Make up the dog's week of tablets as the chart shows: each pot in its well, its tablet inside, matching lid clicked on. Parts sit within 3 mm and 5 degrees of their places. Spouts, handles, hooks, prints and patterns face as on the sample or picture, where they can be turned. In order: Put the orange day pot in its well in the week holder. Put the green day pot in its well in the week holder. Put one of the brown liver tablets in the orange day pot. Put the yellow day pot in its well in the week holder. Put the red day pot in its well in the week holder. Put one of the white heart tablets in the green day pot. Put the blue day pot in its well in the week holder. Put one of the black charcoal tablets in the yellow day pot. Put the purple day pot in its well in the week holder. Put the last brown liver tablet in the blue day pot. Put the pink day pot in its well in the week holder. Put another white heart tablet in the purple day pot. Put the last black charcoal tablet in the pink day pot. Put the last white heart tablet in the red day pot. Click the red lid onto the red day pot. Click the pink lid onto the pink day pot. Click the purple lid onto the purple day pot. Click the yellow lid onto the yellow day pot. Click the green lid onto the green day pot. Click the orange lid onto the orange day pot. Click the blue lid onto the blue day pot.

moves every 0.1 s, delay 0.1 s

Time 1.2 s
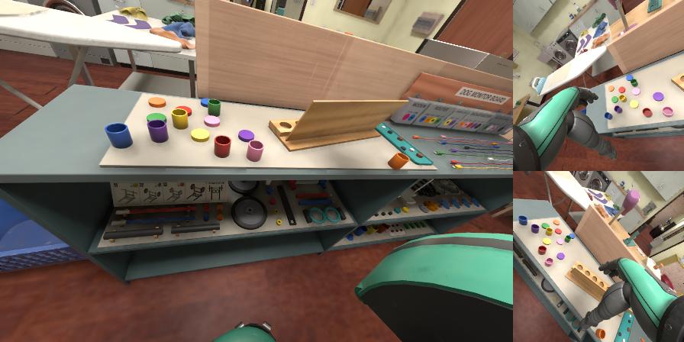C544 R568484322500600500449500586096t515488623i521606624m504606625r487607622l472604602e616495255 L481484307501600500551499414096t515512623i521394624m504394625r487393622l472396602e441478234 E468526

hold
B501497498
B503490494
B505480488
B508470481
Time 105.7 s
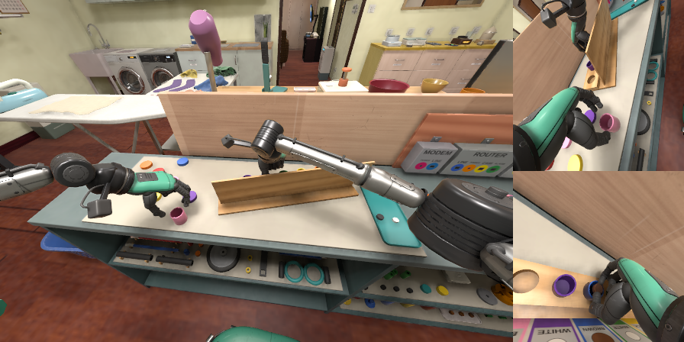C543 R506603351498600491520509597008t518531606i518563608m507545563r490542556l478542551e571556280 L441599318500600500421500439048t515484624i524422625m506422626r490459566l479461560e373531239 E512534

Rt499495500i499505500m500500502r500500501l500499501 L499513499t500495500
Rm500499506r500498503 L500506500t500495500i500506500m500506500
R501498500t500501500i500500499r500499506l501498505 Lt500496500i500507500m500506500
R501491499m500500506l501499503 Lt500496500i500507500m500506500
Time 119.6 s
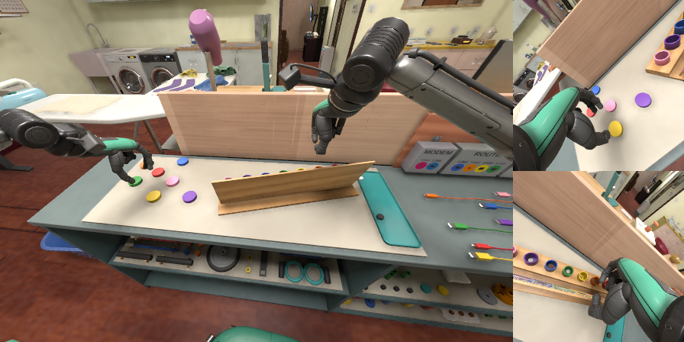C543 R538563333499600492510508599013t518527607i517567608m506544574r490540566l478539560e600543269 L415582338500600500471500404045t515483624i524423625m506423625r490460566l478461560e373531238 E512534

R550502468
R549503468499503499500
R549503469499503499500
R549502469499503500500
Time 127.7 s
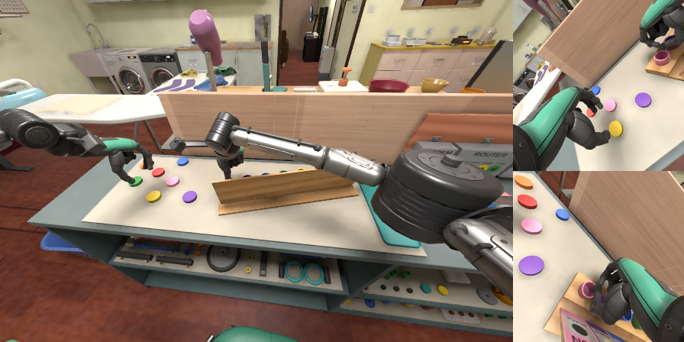C543 R475596346501600492486509599004t518533606i518560608m506545563r489543556l478542551e554546285 L415582338500600500471500404045t515483624i524423625m506423625r490460566l478461560e373531238 E512534

R499515502
R499511501
R500506500t499503499i501494497
Rt500501500i501498499
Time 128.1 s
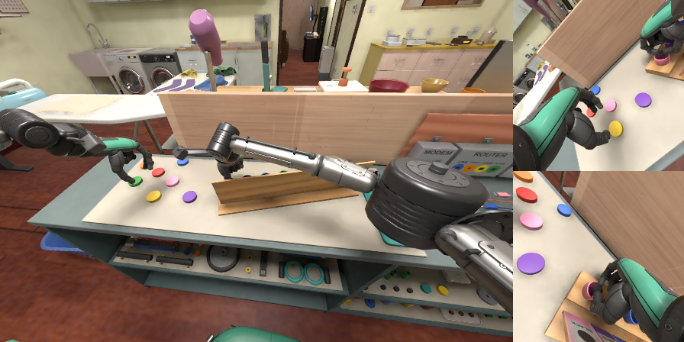C543 R475602347502600491486509599004t518533606i518560608m506545563r489543556l478542551e553549284 L415582338500600500471500404045t515483624i524423625m506423625r490460566l478461560e373531238 E512534

Rt500499500i500501500
R500500500t501498500i500502500
Rt500497500i499505500m500500501r500500501l500500501
Rt500494501i499507500m500499505r500500503l501498503
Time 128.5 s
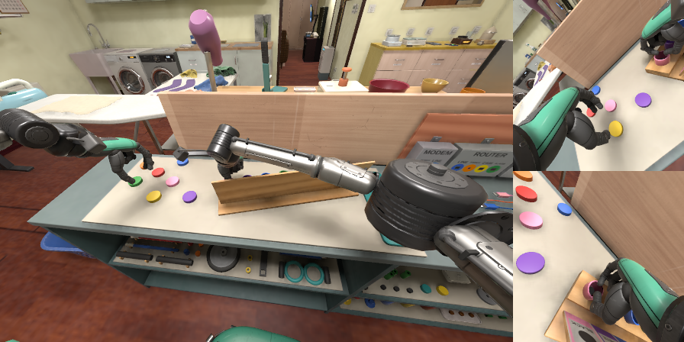C543 R475603347501600491486509599005t517532606i518560608m506545563r489543556l478542551e553549284 L415582338500600500471500404045t515483624i524423625m506423625r490460566l478461560e373531238 E512534

Rt500496500m500498507r500499503l501497504
Rm500498508r500498506l501499504
Rm500500506r500499504l500500503
Rm500501504r500500504l500500503
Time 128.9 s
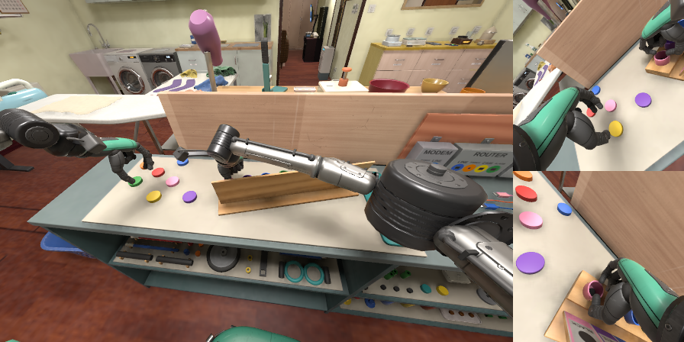C543 R475603347501600491486509599013t517527607i517567608m506543570r490541560l478539555e553549284 L415582338500600500471500404045t515483624i524423625m506423625r490460566l478461560e373531238 E512534

Rr500500502
Rr500500502
Rm500500501r500500502l501500501
Rl501500501
R500498500i500499499r500499502l501500502
R501490500t500503499i501497498m500500499r500499500l501500500
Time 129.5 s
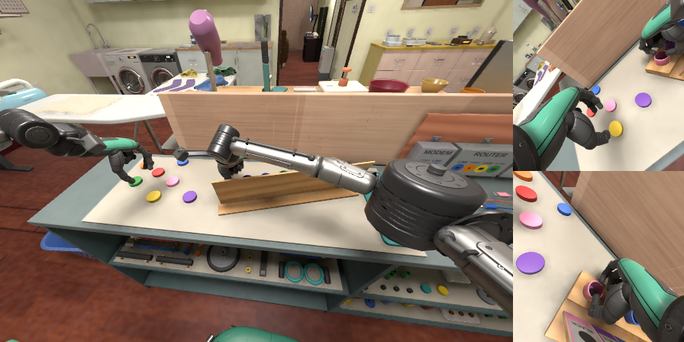C543 R475603347501600491486509599013t518527607i517567608m506543574r490541565l478539559e553549284 L415582338500600500471500404045t515483624i524423625m506423625r490460566l478461560e373531238 E512534

R501480500t500502500i500498500m500500501r500499501l500500501
R503464500500499500500t500502499i500498499m500500499r500500499l500500499e506481503
R504451499501499500500t500504499i500497499m500500498r500501498l500500498e510467503
R508443500501498500500t500499500i500501500m500501500r500501500l501500500e510467503
